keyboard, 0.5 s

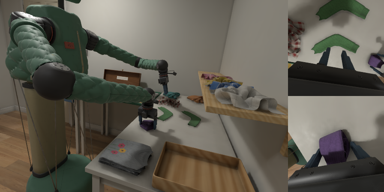R 57 419 888, 10 98 18, 88 0 -48, 90. L 194 259 1162, 25 97 -8, -32 0 -95, 36. Base. Camera 1213, 2 25 97, 100 -8 0

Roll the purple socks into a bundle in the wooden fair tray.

R> r1 x19
